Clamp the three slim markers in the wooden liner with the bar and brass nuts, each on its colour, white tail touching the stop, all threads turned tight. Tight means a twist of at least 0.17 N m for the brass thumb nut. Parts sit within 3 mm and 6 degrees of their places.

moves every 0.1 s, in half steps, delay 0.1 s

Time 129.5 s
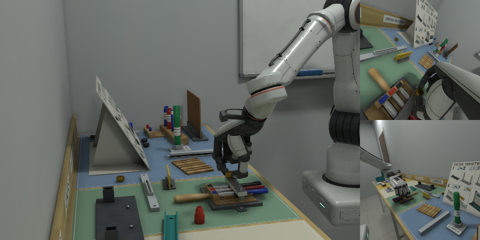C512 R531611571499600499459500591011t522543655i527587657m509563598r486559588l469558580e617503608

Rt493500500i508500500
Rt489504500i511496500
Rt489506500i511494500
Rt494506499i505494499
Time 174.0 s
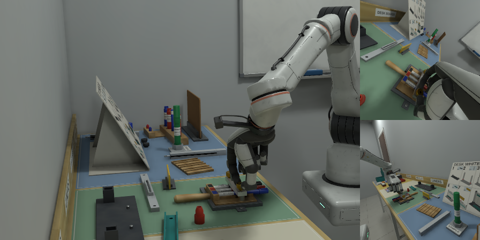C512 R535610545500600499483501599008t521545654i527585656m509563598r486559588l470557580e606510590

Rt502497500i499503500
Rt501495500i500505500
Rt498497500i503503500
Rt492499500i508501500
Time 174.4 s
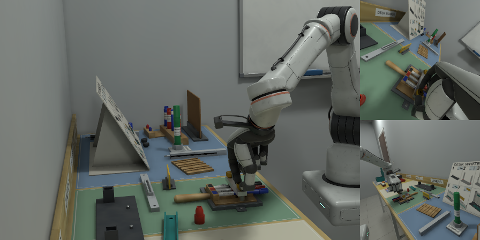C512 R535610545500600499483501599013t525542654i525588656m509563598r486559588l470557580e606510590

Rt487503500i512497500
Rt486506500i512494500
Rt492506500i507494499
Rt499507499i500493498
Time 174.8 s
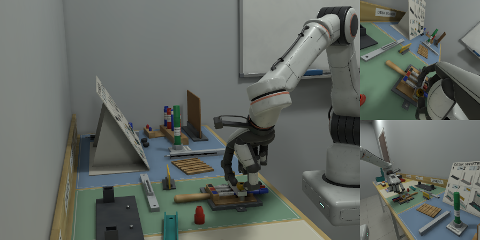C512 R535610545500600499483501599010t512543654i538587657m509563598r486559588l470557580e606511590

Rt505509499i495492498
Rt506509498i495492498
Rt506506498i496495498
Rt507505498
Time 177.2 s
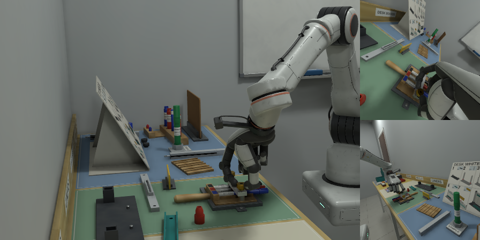C512 R535611545500600499484501599001t512549654i538580656m509563598r486559588l470557580e606511590

Rt508504498i494496497
Rt509504498i494496497
Rt509505497i494496496
Rt509506497i494495497
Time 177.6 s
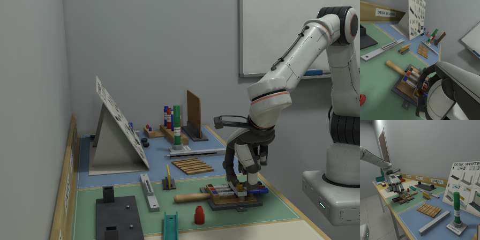C512 R535610545500600499483501599006t517546655i532583657m509563598r486559588l470557580e606511590

Rt508506497
Rt507507497i497494497
Rt503499500i498501500
Rt501496500i499504500
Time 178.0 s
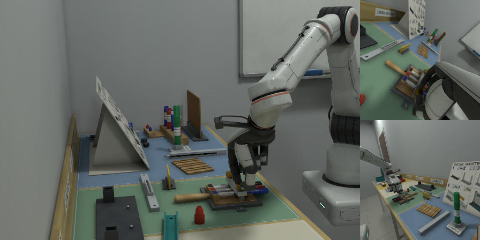C512 R535611545500600499484501599008t524545654i526585657m509563598r486559588l470557580e606510590

Rt500495500i500505500
Rt497497499i504503499
Rt491500500i509500500
Rt487504500i513496500
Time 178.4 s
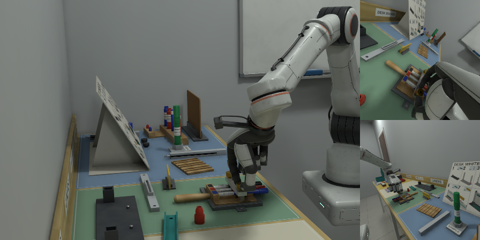C512 R535611545500600499483501599015t522540654i528590656m509563598r486559588l470557580e606511590

Rt487506500i511494500
Rt494506500i506494499
Rt501507499i499493498
Rt506509498i495491497
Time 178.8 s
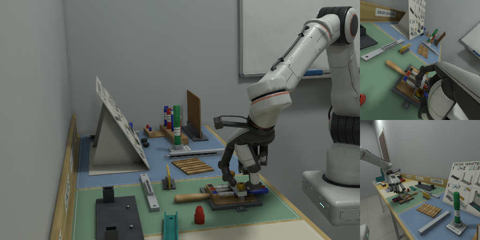C512 R535611545500600499483501599005t509546654i541583656m509563598r486559588l470557580e606511590

Rt507507499i495493498
hold
Rt507505499i496496498
Rt507504498i495496497
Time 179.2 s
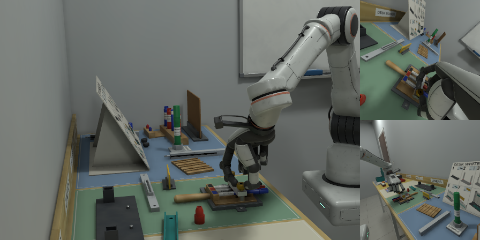C512 R535610545500600499483501599001t512549655i538580656m509563598r486559588l470557580e606510590

Rt508504497i494496497
Rt509504497i494496497
Rt509505497i494495497
Rt509506497i495495497
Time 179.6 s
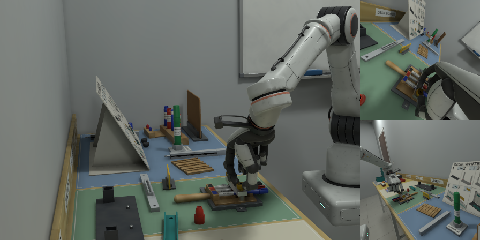C512 R535610545500600499483501599007t518545654i531584657m509563598r486559588l470557580e606510590

Rt508507497i496494497
Rt504500500i497500500
Rt502498500i499503500
Rt501496500i500505500
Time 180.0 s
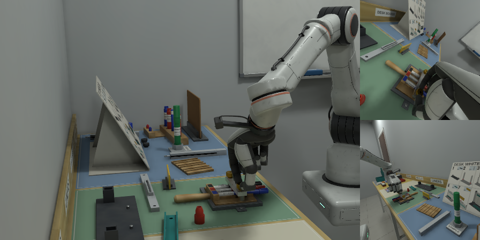C512 R535610545500600499483501599010t524543655i525586657m509563598r486559588l470557580e607510590

Rt499496499i502503499
Rt493498500i507501500
Rt488502500i512497500
Rt486506500i512495500
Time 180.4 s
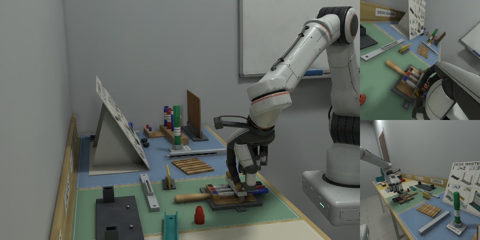C512 R535611545500600499483501599015t520540654i530589656m509563598r486559588l470557580e606511590

Rt491506500i508494500
Rt498507499i501494499
Rt504508499i496492498
Rt506509498i495491497
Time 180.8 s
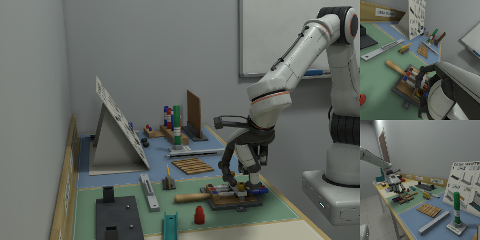C512 R535611545500600499483501599003t510548654i539582656m509563598r486559588l470557580e606511590

Rt506506499i496494498
Rt506505499i496495498
Rt508504498i496496497
Rt509504498i495496497
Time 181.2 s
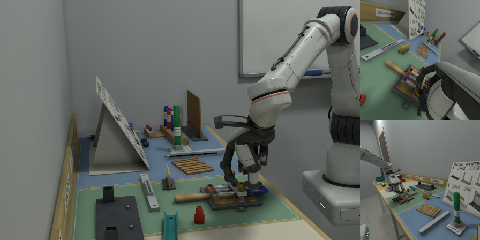C512 R535610545500600499483501599003t513548655i536581657m509563598r486559588l470557580e606510590

Rt509504497i494496496
Rt509505497i494495497
Rt509506497i495495497
Rt509506497i496494497
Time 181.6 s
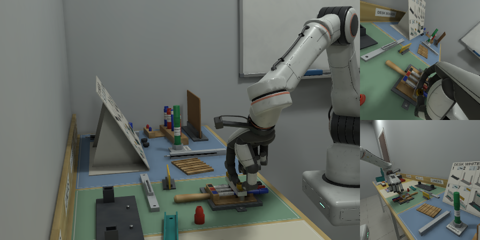C512 R535610545500600499483501599007t519545654i530584657m509563598r486559588l470557580e606510590

Rt507507497i497494497
Rt503498500i498501500
Rt501495500i499504500
Rt500495500i501505500
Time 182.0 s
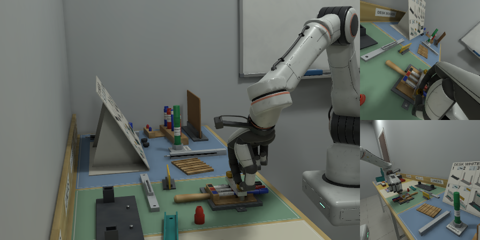C512 R535610545500600499483501599010t525543654i525586657m509563598r486559588l470557580e607510590

Rt495497500i504503500
Rt490501500i510499500
Rt486505500i513495500
Rt488506500i511494499
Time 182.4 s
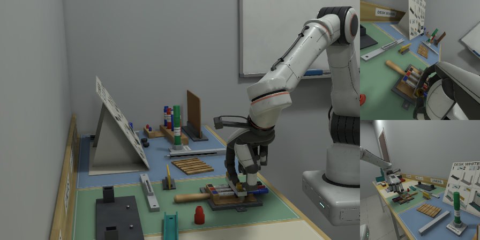C512 R535611545500600499484501599014t517541654i533589657m509563598r486559588l470557580e606511590

Rt495507500i504494499
Rt502508499i498493498
Rt506509498i494491497
Rt507506498
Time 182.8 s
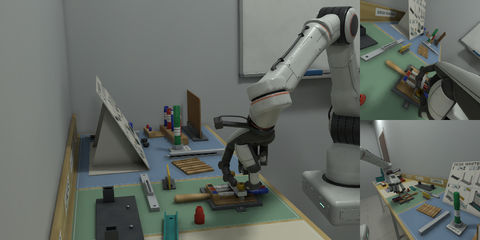C512 R535611545500600499483501599002t510549654i539580655m509563598r486559588l470557580e606511590

Ri496495498
Rt507505498
Rt508505498i495496497
Rt509505497i494496497
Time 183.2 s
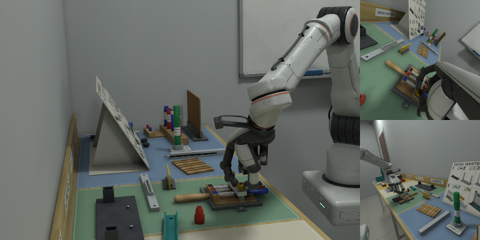C512 R535610545500600500483500599003t513548654i537581656m509563598r486559588l470557580e606510590

Rt510505497i494496497
Rt509506497i494495497
Rt508506497i495494497
Rt507507497
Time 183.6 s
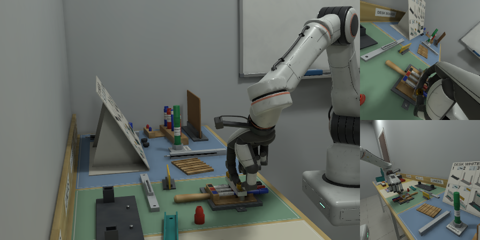C512 R535611545500600500483500599007t521545654i529585657m509563598r486559588l470557580e606510590

Rt503499500i498500500
Rt502497500i499503500
Rt501495499i499505499
Rt498496499i503504499
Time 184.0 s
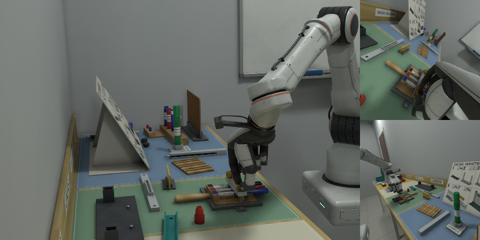C512 R535610545500600499483501599011t525542654i525587657m509563598r486559588l470557580e607510590

Rt492499500i508501500
Rt487503500i512497500
Rt487506500i512494500
Rt492507500i507494500
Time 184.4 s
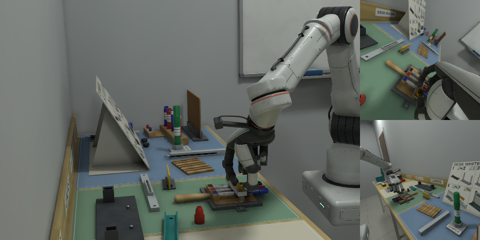C512 R535611545500600499484501599012t514542654i536588656m509563598r486559588l470557580e606511590

Rt499508499i500493499
Rt504509499i495492498
Rt506508498i495492497
Rt506505499
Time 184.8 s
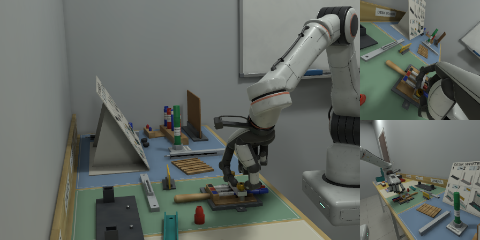C512 R535611545500600499484501599001t510549654i538580656m509563598r486559588l470557580e606511590

R501500503t507504498i496495497
Rt508504498i495496497
Rt509504498i494496497
Rt509505497i494496497
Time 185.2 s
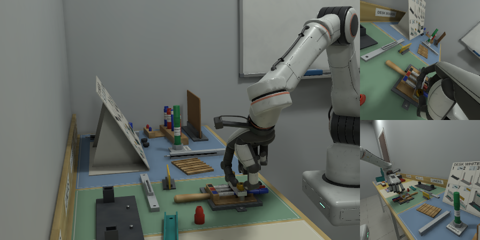C512 R535611545500600499483501599004t514547654i535582656m509563598r486559588l470557580e606510590

Rt509505497i494495497
Rt509506497i495495497
Rt508507497i496494497
Rt506507497
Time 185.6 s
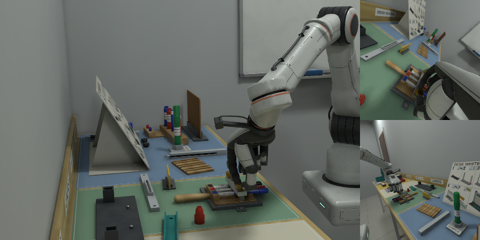C512 R535611546500600499484501599008t522545654i528585656m509563598r486559588l470557580e606510590

Rt502498500i498502500
Rt501495500i500505500
Rt499496500i501505500
Rt495498500i506502500
